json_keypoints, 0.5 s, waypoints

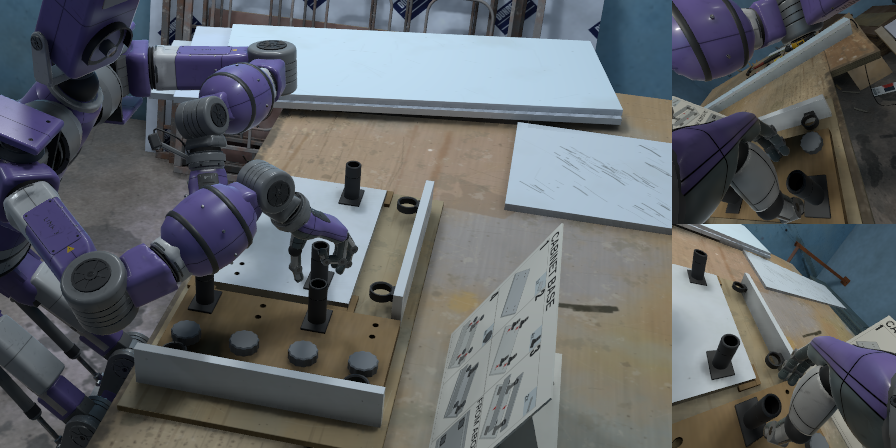R 575 -122 925, 0 0 -100, 77 64 0, 56, tips 15 11 124, 24 82 125, 6 82 125, -10 40 66. L 375 -121 925, 0 0 -100, -42 91 0, 56, tips 15 -11 124, 24 -82 125, 6 -82 125, -10 -40 66. Base. Camera 853 -1510 1941, -15 82 -55, 98 21 5
{"right": {"points": [574.4, -122.5, 1044.6, 545.6, -146.5, 924.4, 604.1, -98.1, 924.7], "thumb": [14.7, 11.3, 124.0], "index": [24.2, 82.3, 125.2], "middle": [6.3, 82.2, 125.1], "ring": [-9.9, 40.1, 66.3]}, "left": {"points": [374.9, -121.5, 1044.6, 358.8, -86.5, 924.7, 390.9, -155.8, 924.5], "thumb": [15.0, -11.0, 123.8], "index": [23.8, -82.4, 125.4], "middle": [6.3, -82.4, 125.0], "ring": [-10.2, -40.3, 65.9]}, "base": [0.0, 0.0, 0.000]}

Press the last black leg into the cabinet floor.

{"right": {"points": [575.4, -121.7, 1024.5, 550.8, -142.1, 904.4, 600.9, -100.7, 904.6], "thumb": [14.7, 17.3, 123.9], "index": [23.2, 77.3, 125.2], "middle": [6.3, 77.2, 125.0], "ring": [-9.9, 39.8, 65.5]}, "left": {"points": [374.9, -120.7, 1024.3, 360.8, -90.9, 904.3, 390.0, -150.1, 904.3], "thumb": [15.0, -16.0, 123.8], "index": [23.8, -77.4, 125.4], "middle": [6.3, -77.4, 125.0], "ring": [-10.2, -40.2, 66.0]}, "base": [-0.3, 0.1, 0.000]}
